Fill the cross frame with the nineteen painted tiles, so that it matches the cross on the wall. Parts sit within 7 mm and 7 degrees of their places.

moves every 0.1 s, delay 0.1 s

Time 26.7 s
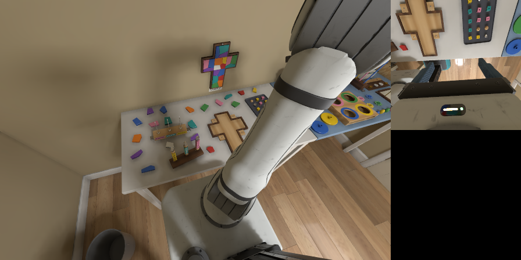C555 R591618363501600500595499531110e541516297

hold
R500501500
R500506500e500506500
R500512500e500513500
R500517500e500518500
R500521500e500520501
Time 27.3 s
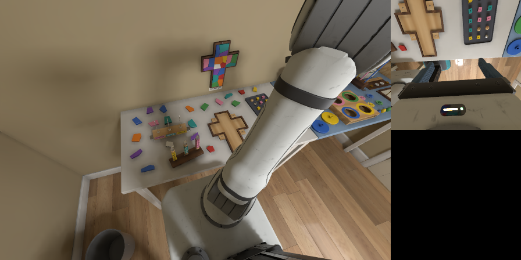C555 R591618363501600500595499531110e541516297

R500526500e502521502
R500524500e501521501
R500521500e500521500
R500519500e499521499
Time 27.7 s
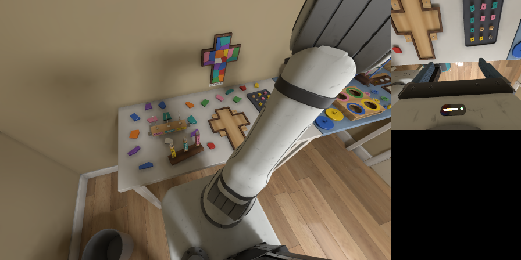C555 R591620363501600500595499531110e541516298

R500520500e500521499
R500520500e500521500
R500521500e500521500
R500521500e500521500
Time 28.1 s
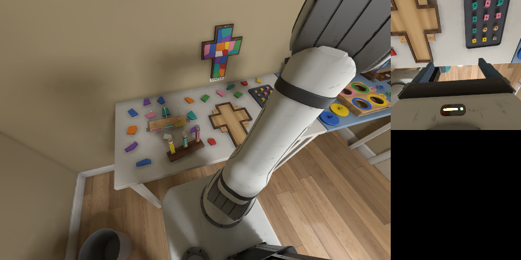C555 R591619363501600500595499531110e541516298

R500520500e500521500
R500519500e500520500
R500519500e500520500
R500520500e500520500
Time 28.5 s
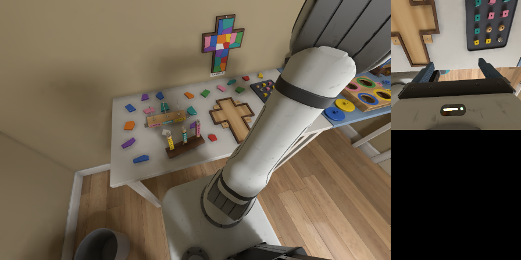C555 R591619364501600500595499531110e541516298

R500520500e500520500
R500520500e500520500
R500519500e500520500
R500516500e499520498
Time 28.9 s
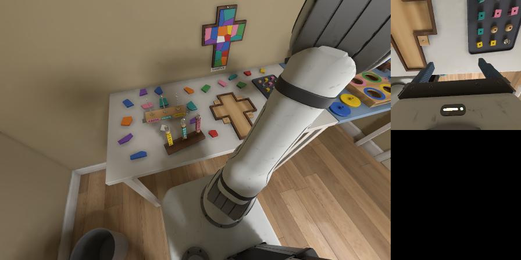C555 R591619364501600500595499531110e541516298

R500510500e498516497
hold
hold
hold
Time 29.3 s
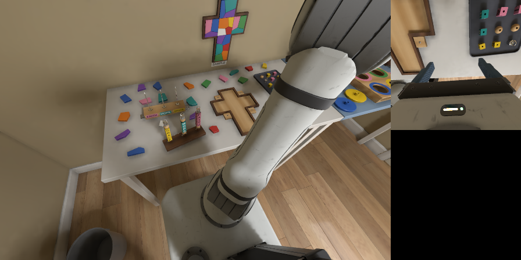C555 R591617364501600500595499531110e541516297

hold
hold
R496500507500498500460
R492500517500495500460
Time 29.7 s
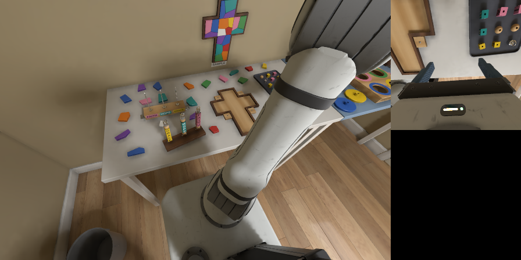C555 R591617364501600500595499531110e541516297

R485501531500490500460
R479501543500485500460
R476500550500482500460
R475500553500481501500
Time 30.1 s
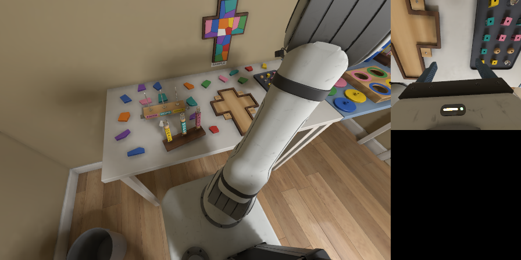C555 R585618376501600500590499544091e541518304

R475500553500481501500
R475501553501481500500
R475501553501481500500
R475503552500482500500
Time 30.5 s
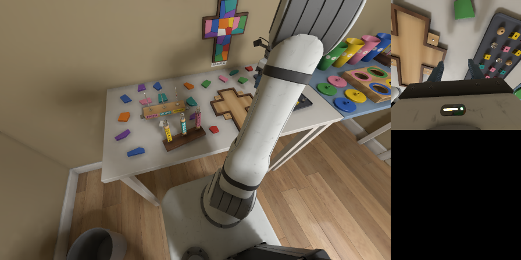C555 R574618399501600500573500568060e542524319

R477508547501483500500
R481512539501485501500
R489513524501490501500
R496512510501495500500
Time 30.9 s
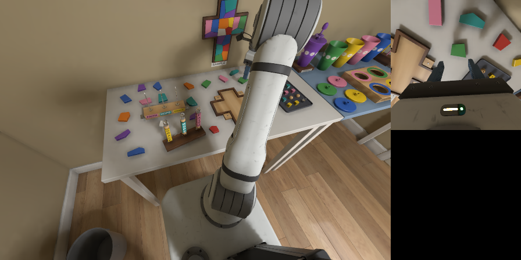C555 R564621420500600500553500585060e541533334

R499506502
R500502500500500500500
hold
hold
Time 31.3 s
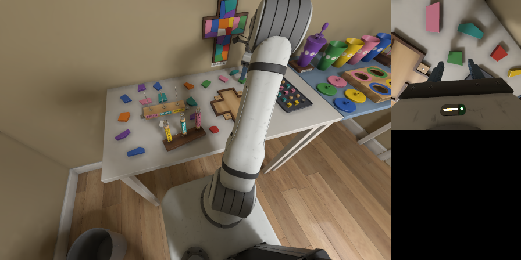C555 R563624422500600500550500587060e541535337

hold
hold
R499508498500499500500
R498516496501498500500
R498516497500498500500
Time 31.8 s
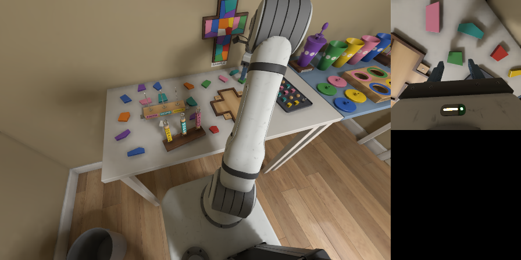C555 R563625422500600500549500587060e541535337

R499510499500499500500
R500506500
R500503500
hold
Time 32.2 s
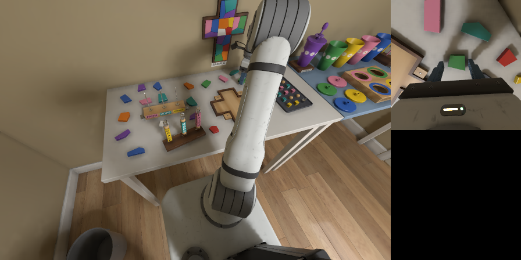C555 R562631421500600500548499588060e541535338

R500501500
R500500500500500500479
hold
hold
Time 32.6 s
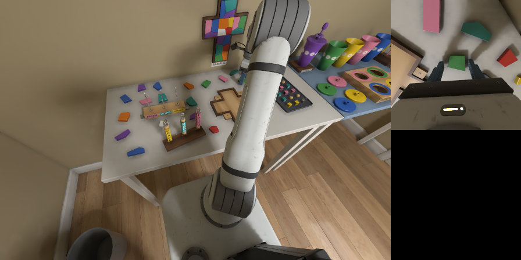C555 R562631421500600501548499588060e541535338

hold
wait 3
R500500499500500500493
hold
hold
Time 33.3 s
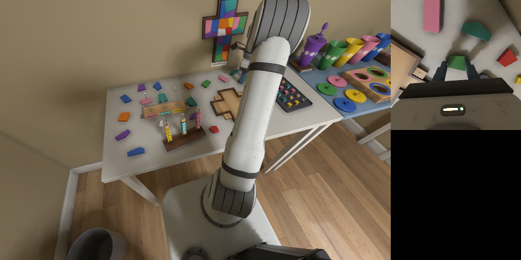C555 R562631421500600501548499588044e541535338

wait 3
R500495500
R500489496500501500500
R498484480500504500500
R495482462500506500500
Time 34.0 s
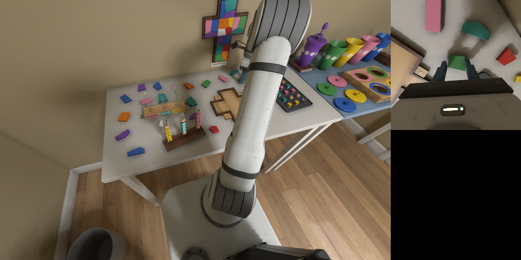C555 R562629420500600501548499588044e540534336

R493486448500508500500
R492493440500510500500
R492497437499510500500
R491498436499510500500
